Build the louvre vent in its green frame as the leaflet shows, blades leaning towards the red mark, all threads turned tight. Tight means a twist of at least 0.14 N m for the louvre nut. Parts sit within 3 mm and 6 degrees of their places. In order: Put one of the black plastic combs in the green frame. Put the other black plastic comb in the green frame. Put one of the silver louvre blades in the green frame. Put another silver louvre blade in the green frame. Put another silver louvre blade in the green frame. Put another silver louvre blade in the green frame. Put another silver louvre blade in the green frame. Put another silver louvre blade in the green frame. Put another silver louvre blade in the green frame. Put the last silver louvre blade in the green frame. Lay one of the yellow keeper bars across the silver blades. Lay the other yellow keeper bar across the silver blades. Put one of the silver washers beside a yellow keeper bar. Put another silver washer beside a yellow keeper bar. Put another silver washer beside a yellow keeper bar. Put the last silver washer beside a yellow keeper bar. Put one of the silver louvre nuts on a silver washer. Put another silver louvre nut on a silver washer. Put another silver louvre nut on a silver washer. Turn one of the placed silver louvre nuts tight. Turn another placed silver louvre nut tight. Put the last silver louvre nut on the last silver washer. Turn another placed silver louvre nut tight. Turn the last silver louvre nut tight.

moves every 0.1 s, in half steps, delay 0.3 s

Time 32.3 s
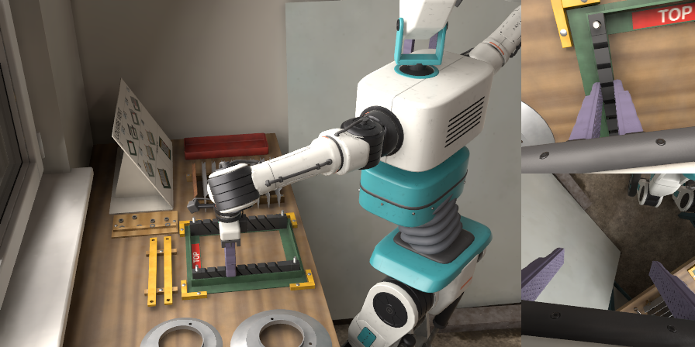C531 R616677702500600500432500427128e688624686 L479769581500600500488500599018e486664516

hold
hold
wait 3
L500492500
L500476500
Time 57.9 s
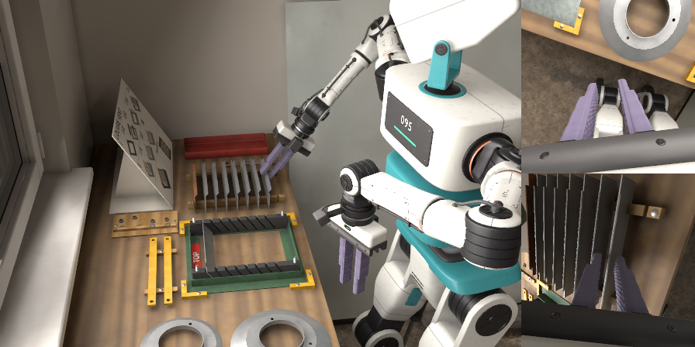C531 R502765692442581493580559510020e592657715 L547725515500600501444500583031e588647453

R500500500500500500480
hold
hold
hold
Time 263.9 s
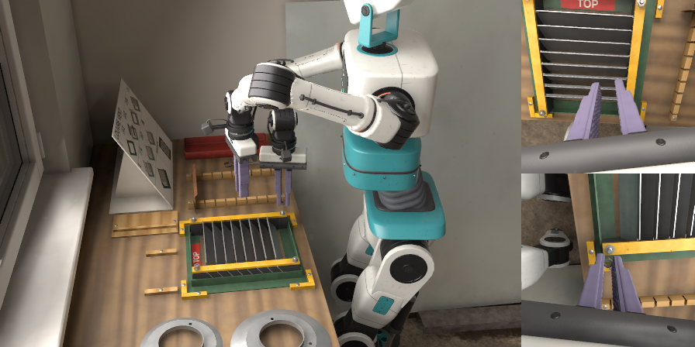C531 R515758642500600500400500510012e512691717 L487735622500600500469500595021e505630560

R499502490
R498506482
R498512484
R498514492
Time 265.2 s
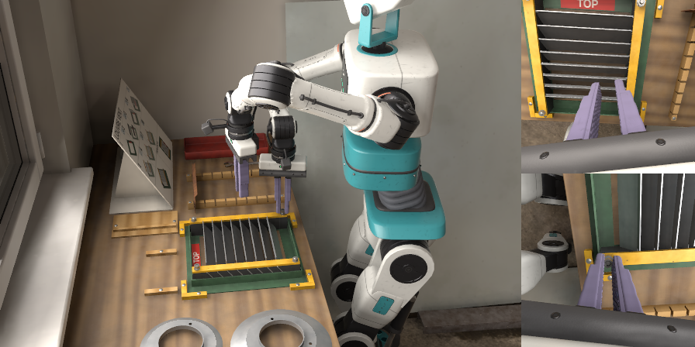C531 R515762639500600500400500510012e512693714 L487735622500600500469500595021e505630560

R500500500500606500500 L473506461500462500500e504514464
R500500500500610500500 L461508442500444500500e506528447
R500500500500612500500 L451514425500432500500e508538436
R500500500500610500500 L443514415500422500500e512542434
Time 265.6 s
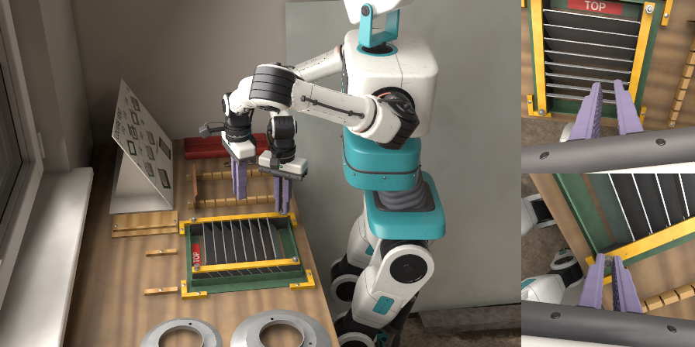C531 R515762639500600500421500561012e514698714 L483736617500600500454500589018e506631556

R500500500500610500500 L441514411499416502500e516538439
R500500500500612500500e512518493 L441514411499418502500e515540448
R500500500500612500500e502504497 L441514414500420500500e514538457
R500500500501610498500e500502496 L444518416498422499500
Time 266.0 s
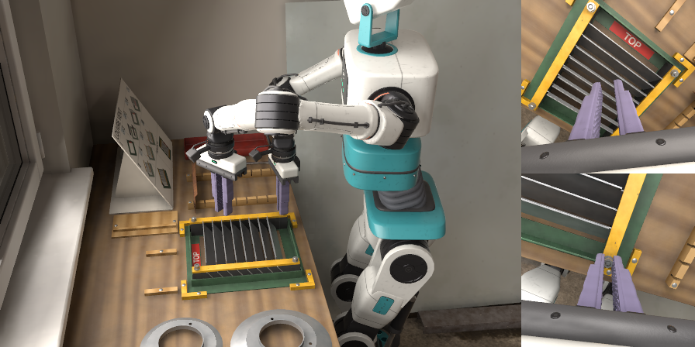C531 R515762639500600500493500600012e518705713 L472739599500600501413500550018e509640541

R500500500500610500500e497498498 L456526436497438501500
R501500498500612500500e499500497 L468536460499456502500
R501500498500612500500e501502498 L481548485499476502500
R501500498500610500500e501500498 L492556502499492502500
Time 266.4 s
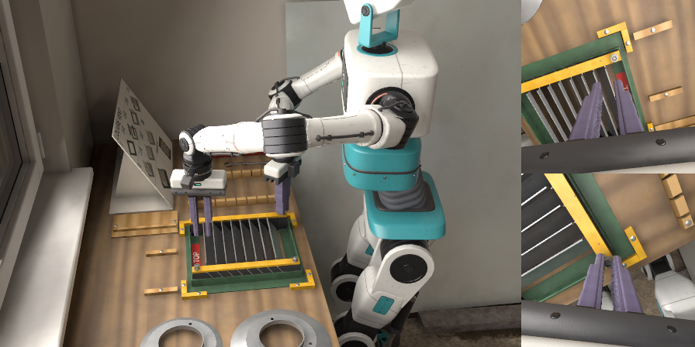C531 R515762639500600500562500579012e519706713 L461742583501600500400501500018e511645535

R501500498500610500500e499500497 L496552509
R501500498500612500500e498498499 L497538508
R499500497500612500500e500500500 L498520506
R499500497500610500500e503504499 L501506503
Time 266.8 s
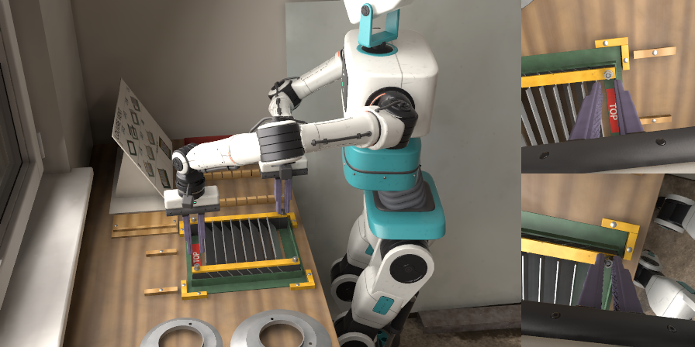C531 R515762639500600501600500496012e519706713 L458754581500600500401500484018e508652537

R498500499499610502500e500502500
R498500499499612502500e499500502
R498500499499612502500e501500503
R498500499499612502500e500498500 L500500500
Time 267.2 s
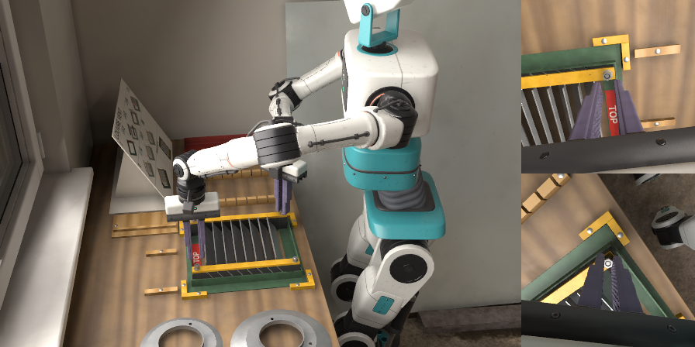C531 R515762639500600501571501430012e519706713 L458757581500600500401500485018e507653538

R498500499500612500500e500500500
R498500499500610500500e499498502
R498500499499610502500e501500503
R498500499499612502500e503504502
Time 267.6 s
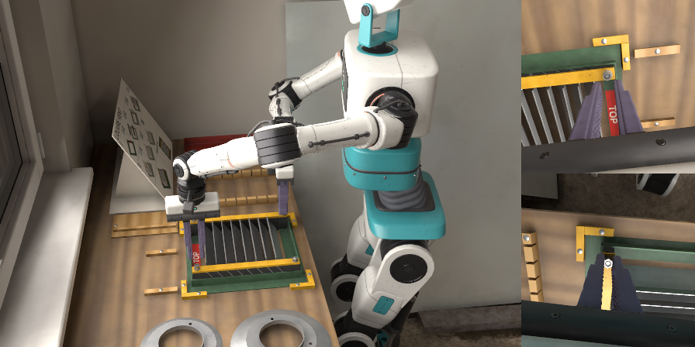C531 R515762639500600501483501401012e519706713 L458757581500600500401500485018e508653538

R498500499499612502500
R498500499499604502500
R498500499499564502500
R500500500500522500500e501502498
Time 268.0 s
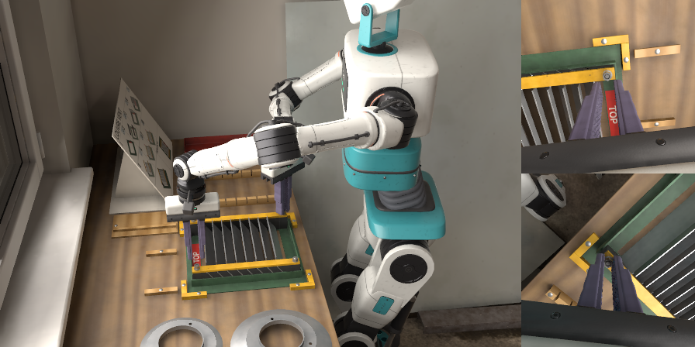C531 R515762639500600500421501438012e519707713 L458757581500600500401500485018e507653538

hold
hold
hold
hold
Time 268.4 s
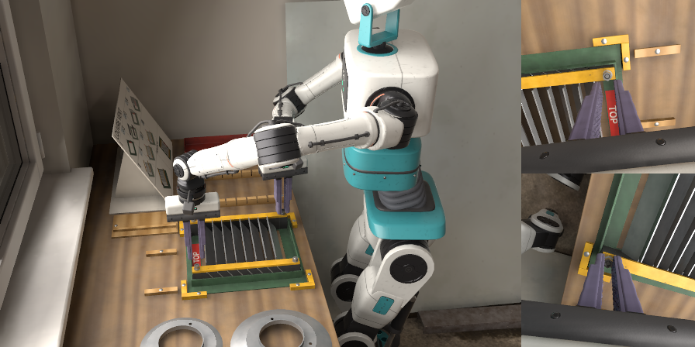C531 R515762639500600500404501473012e522711712 L458757581500600500401500485018e507653538

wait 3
R500500500500500500510 L501506491
R500500500500492500507 L501512484501498498500e507518485
R500500500499452502500 L502518482e508522484
R500500500499408502500 L501518487e505520489
R501500503500388500500 L500518493e500518496
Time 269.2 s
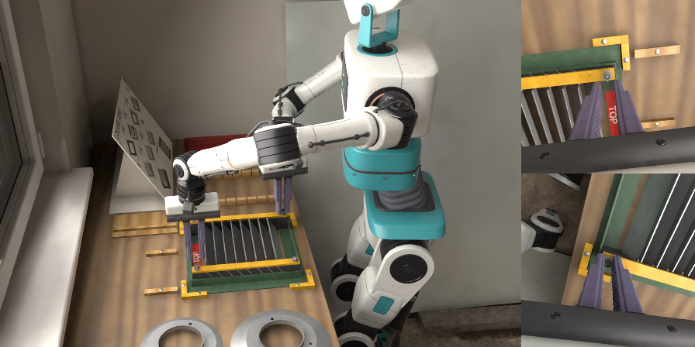C531 R515762639501600500404501472012e522711712 L458758580500600500401500485018e508655537

R501500503501386498500 L499516497
R500500500501386498500 L500510500
R500500500500386500500
R500500500500384500500
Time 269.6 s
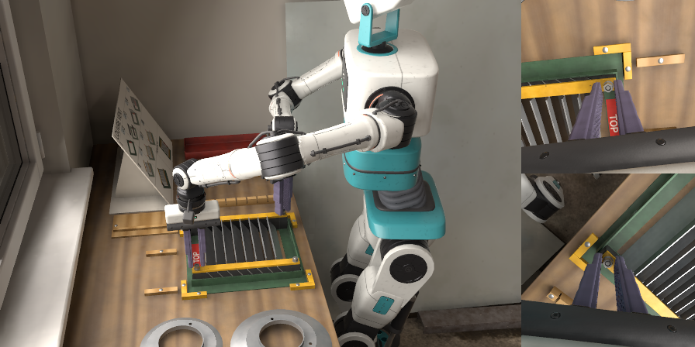C531 R515762639500600500443500418019e517702714 L458762578501600500401501484018e509658536

R502500501500384500500
R500500500500386500500
R500500500500386500500e479464499
R500500500500386500500
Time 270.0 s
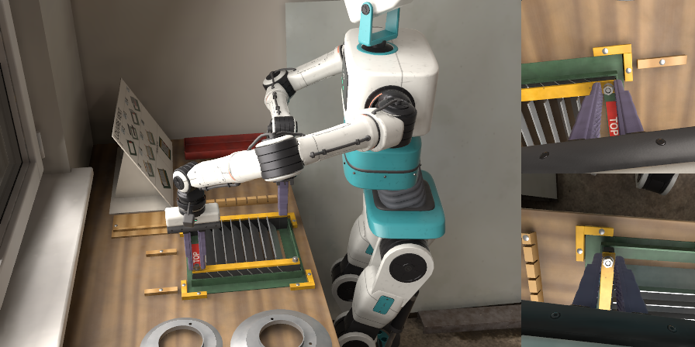C531 R515762639500600500515500401019e514697714 L458762578501600500401501484018e509659536

R500498500501386498500
R500498500501384498500
R500500500500384500500
R500500500500386500500
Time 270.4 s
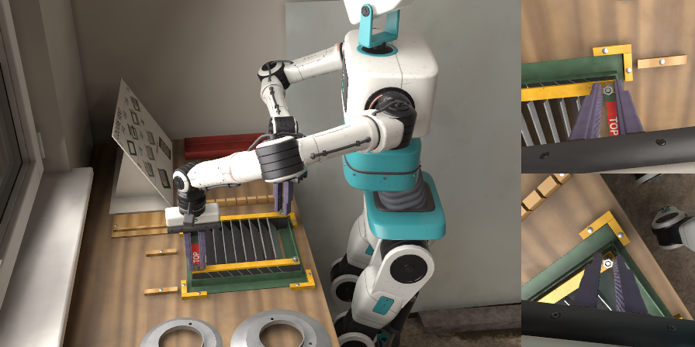C531 R515763639500600500591500458019e509688714 L458762578500600500401501484018e509659535

R500500500500386500500e490468493
R500500500500386500500
R500500500500386500500
R500500500500384500500
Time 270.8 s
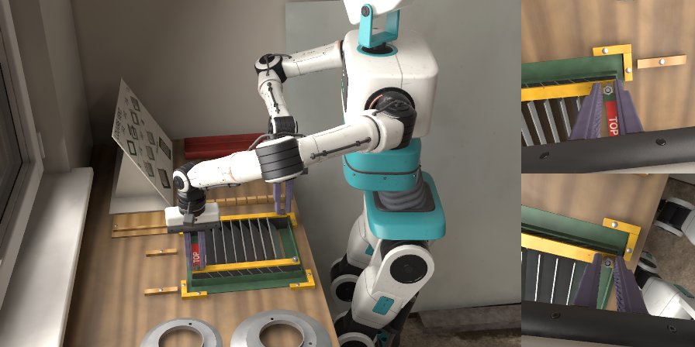C531 R515762639500600500595500532019e508684713 L458762578501600500401501484018e509659535

R500500500500384500500
R500500500500386500500
R500500500501386498500e494472491
R500498500501386498500
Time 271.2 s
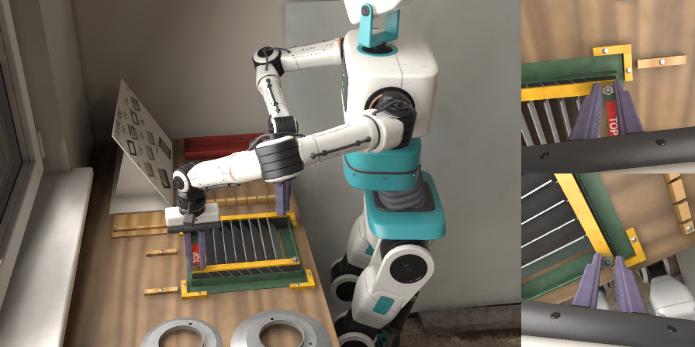C531 R515762639499600500526500597019e506676711 L458762578501600500401501484018e509659535

R500500500500392500500
R500500500498432499500
hold
hold
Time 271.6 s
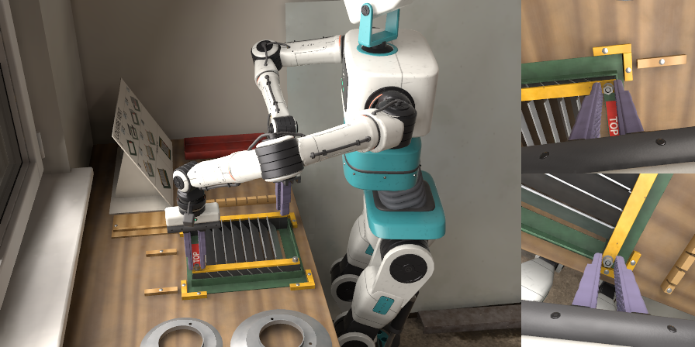C531 R515762639500600501444499583019e505671709 L458762578501600500401501484018e509659536

hold
R500500500500500500481 L500500500500500500481
hold
hold
hold
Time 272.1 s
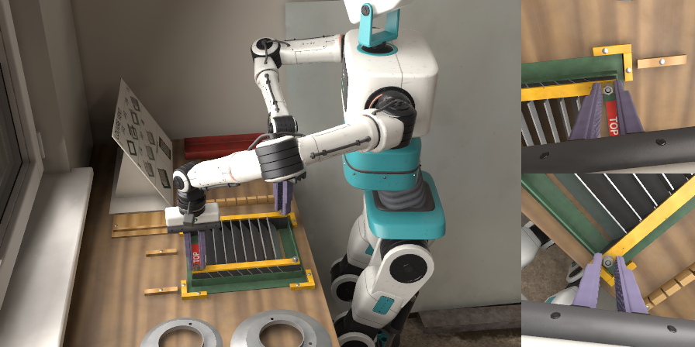C531 R515762639500600500428500570019e505671709 L458762578501600500401501484018e509659536

hold
hold
R500500500500526500500 L500500500500524500500
R500500500500572500500 L500500500500570500500
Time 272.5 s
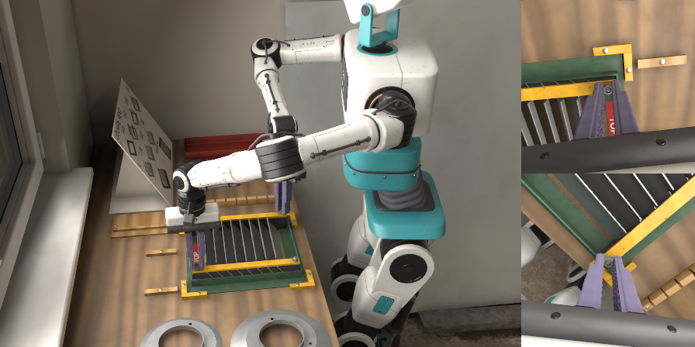C531 R515762639500600500428500570012e505671710 L458762578501600500401501484012e509659536

R500500500500602500500 L500500500500600500500
R500500500500610500500e502514504 L500500500502608501500e499498497
R500500500502612501500 L500500500502610501500
R500500500502612501500 L500500500500612500500
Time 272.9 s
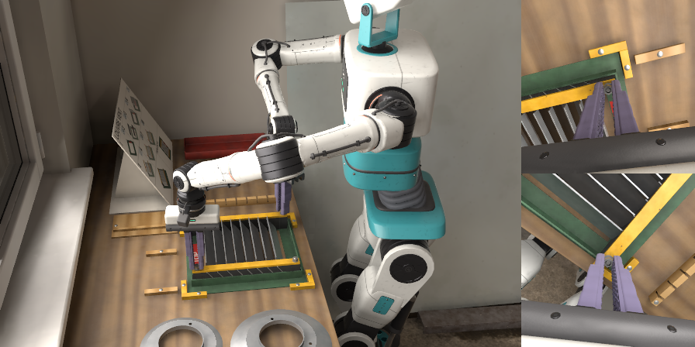C531 R515762639500600500448500585012e505672710 L458762578501600500400501508012e509659535

R500500500500612500500 L500500500502612501500
R500500500500612500500 L502500501502610501500
R500500500500614500500 L503500499500610500500
R500500500500614500500 L501500498500610500500
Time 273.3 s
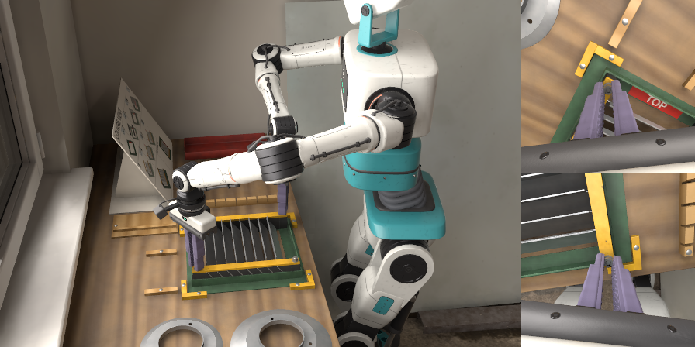C531 R515762639500600500539500592012e506678712 L458762578501600500448500585012e509661535

R500500500500612500500e505516503 L501500498502610501500e501500498
R500500500500612500500 L501500498502610501500
R500500500500612500500 L501500498500610500500
R502500501500612500500 L501500498500610500500
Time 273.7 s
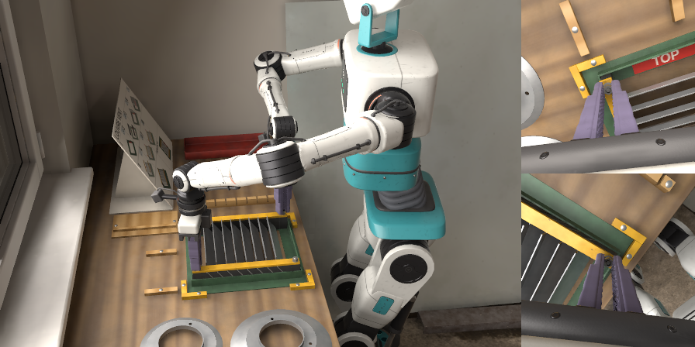C531 R515762639500600500595500530012e508684713 L458762578500600500529500596012e509661534

R502500501500612500500 L501500498500612500500
R502500501500612500500 L499500497500612500500e501500498
R502500501500612500500 L499500497500610500500
R502500501500614500500 L499500497500610500500
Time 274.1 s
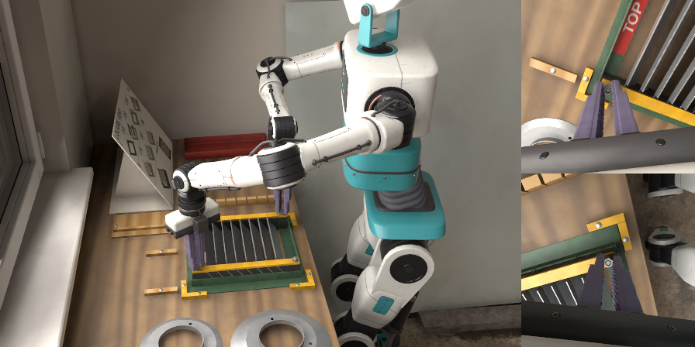C531 R515763639500600500586500448012e510690714 L458762578500600501590500543012e510663534

R502500501500614500500 L499500497499610502500
R502500501500612500500 L499500497499610502500e501498498
R502500501500612500500 L499500497500610500500
R503500499498612499500 L499500497500610500500
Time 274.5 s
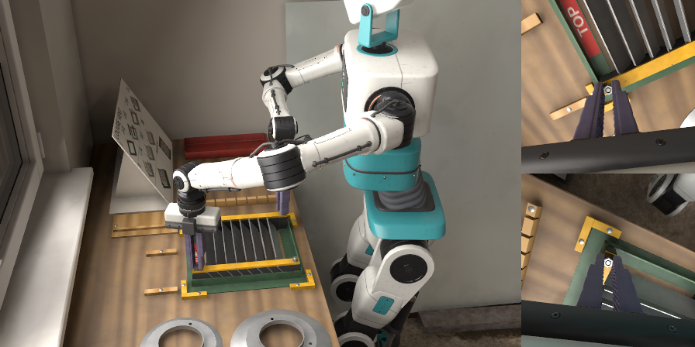C531 R515763639499600500517500401012e514698714 L458763578501600501592500461012e510663534

R501500498498612499500e521534497 L498500496500610500500
R501500498500612500500 L497500498500612500500
R501500498500586500500 L498500499501612503500e501498498
R501500498500542500500 L498500499501610503500
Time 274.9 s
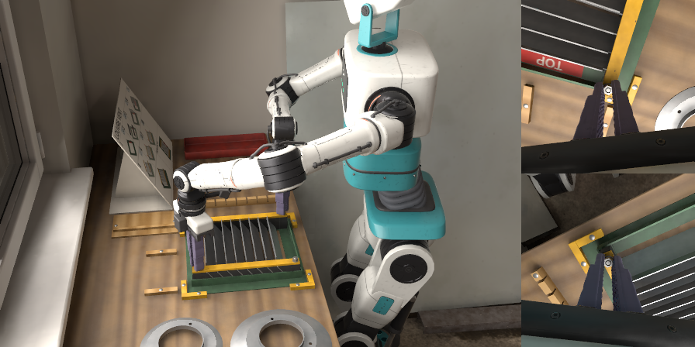C531 R515763639500600500437500423012e519706713 L458763578501600500533500406012e510664534

L498500499500584500500
L498500499500540500500
hold
L497500501500502500500
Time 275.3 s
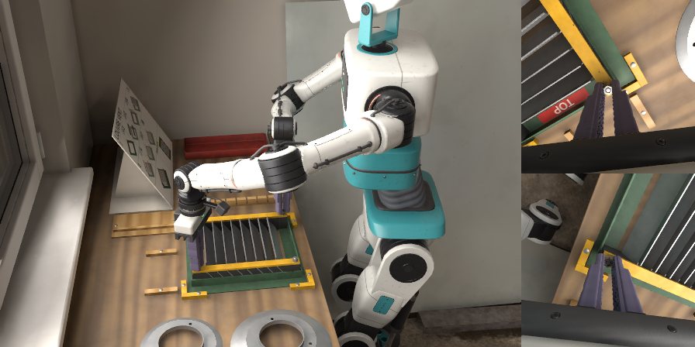C531 R515763639500600501407500463012e521709712 L458763578500600500461501408012e510664533

hold
hold
R501500498498500499510 L498500499501500503510
R501500498498500499507 L498500499501500503507
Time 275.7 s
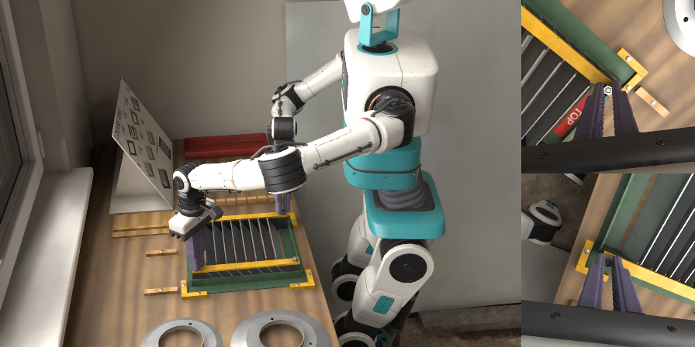C531 R515763639500600501407500463012e521709712 L458763578501600500445501417012e510664533

L497500501500498500500
hold
hold
hold
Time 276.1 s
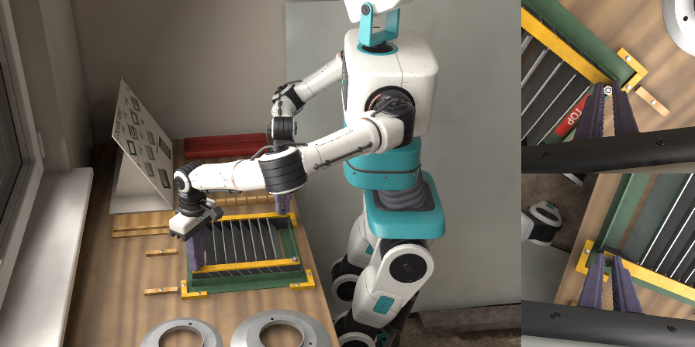C531 R515763639500600500407500463022e522709712 L458763578500600501444501417012e510664533

R499500502500474500500 L502500501500474500500
R499500502500426500500 L502500501500428500500
R500500500500396500500 L501500498500396500500e496494502
R500500500500386500500e471460505 L501500498500386500500
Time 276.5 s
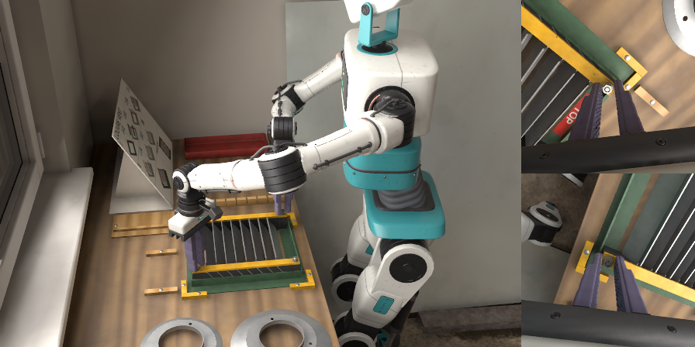C531 R515763639500600500408500461019e521709713 L458763578500600500447501415019e510664533

R499500502500386500500 L500498500500386500500
R499500502500386500500 L500500500500386500500
R502502501500386500500 L500502500499384497500
R500498500500384500500 L499500502501384498500
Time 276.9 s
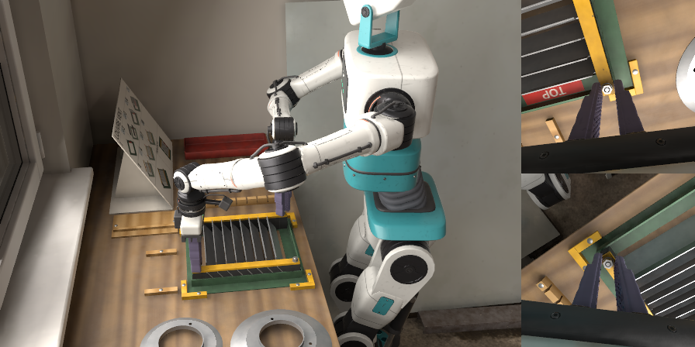C531 R515763639500600500452500412019e517703713 L458763578500600500510500401019e510663533

R500498500500384500500e481460497 L500500500500386500500
R501500498501386498500 L500500500500386500500
R500500500501386498500 L500500500500386500500
R500500500500386500500 L500500500500384500500e495494504
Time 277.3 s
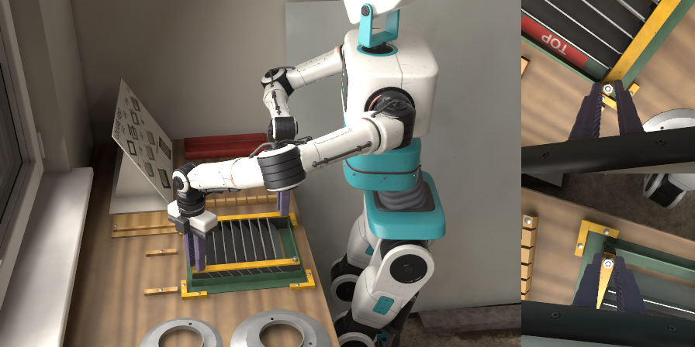C531 R515763639499600500536500407019e513696714 L458763578501600501583500444019e510663534

R500500500500386500500 L500500500498384499500
R500500500500384500500 L499498502500386500500
R500500500500384500500 L502500501500386500500
R500498500500386500500e490468493 L501500498500384500500
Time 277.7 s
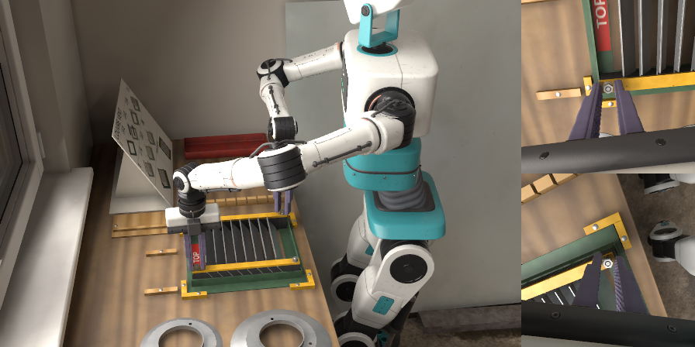C531 R515763639500600500595500467019e509688713 L458763578500600500596500527019e510662534

R500500500501386498500 L500500500500384500500
R498500499500384500500 L500500500500386500500e497492505
R500500500498384499500 L500502500498386499500
R500500500500386500500 L500500500498386499500
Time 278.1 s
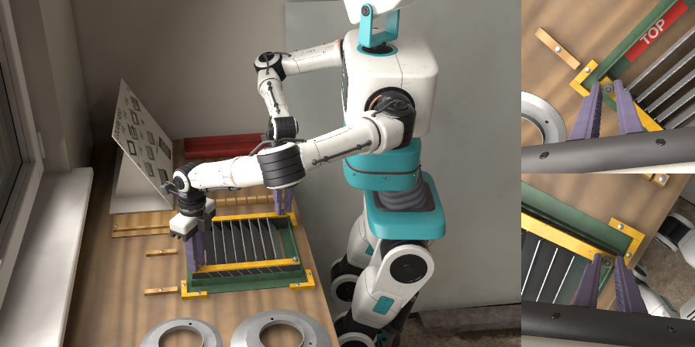C531 R515763639500600500580500561019e507680712 L458762578500600501531499595019e510662534

R500500500500386500500 L500500500500384500500
R500500500500386500500 L500500500500384500500
R500498500500386500500e494472491 L500500500500386500500e496490502
R500500500500384500500 L500500500500386500500
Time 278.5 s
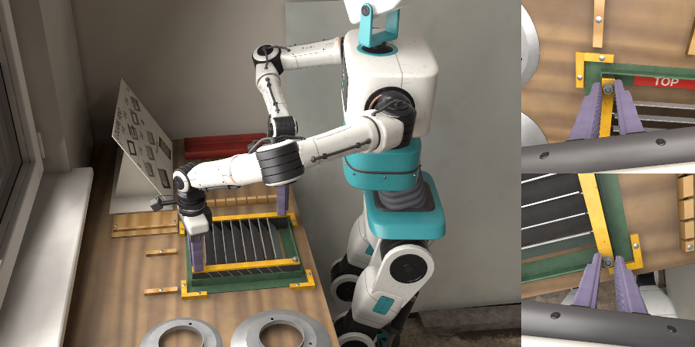C531 R515763639500600500505500600019e505675711 L458763578501600500447500585019e509661535

R500500500501410498500 L500498500500412500500
R500500500500458500500 L500500500498458499500
L500500500
L500500500500498500500
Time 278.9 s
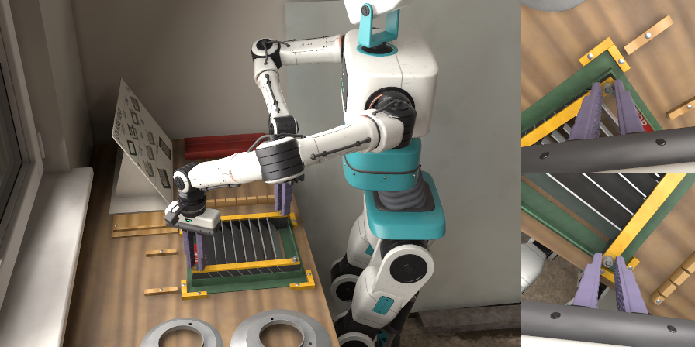C531 R515763639500600500428499569019e504670709 L458763578500600501401500517019e509659535

hold
hold
R500500500501500498481 L500500500500502500481
hold
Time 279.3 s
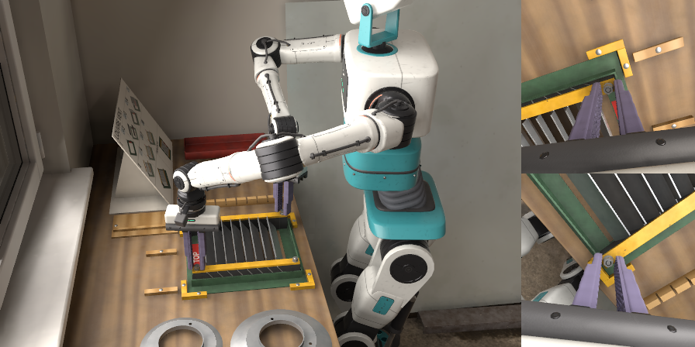C531 R515763639499600500421499562019e504670709 L458763578500600500400500505019e509659535

hold
hold
hold
hold
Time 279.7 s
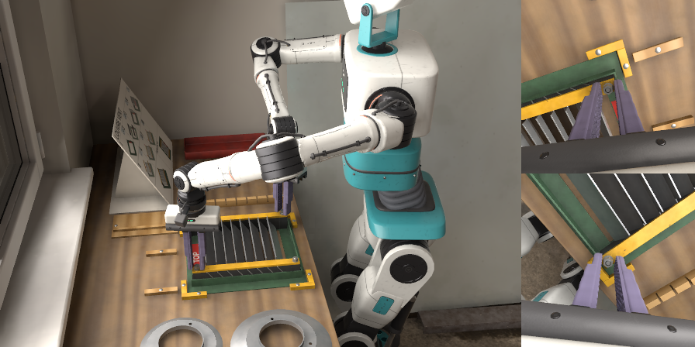C531 R515763639500600501421500562019e504670709 L458763578500600500400500506019e509659535

R500500500499526502500 L500500500500526500500
R500500500499572502500 L500500500500572500500
R500500500500604500500 L500500500500604500500
R500500500500614500500e503518509 L500500500500614500500
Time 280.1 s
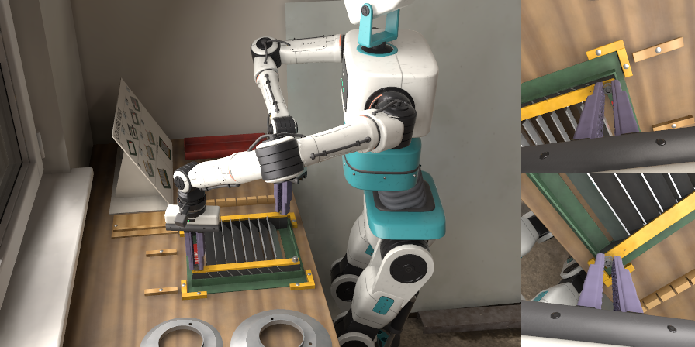C531 R515763639500600501423500564012e505670709 L458763578500600500400500509012e509659535

R500500500500614500500 L500500500500614500500
R500500500500614500500 L500500500502614501500e501502498
R500500500500614500500 L500500500502616501500
R500500500500614500500 L501500498500616500500
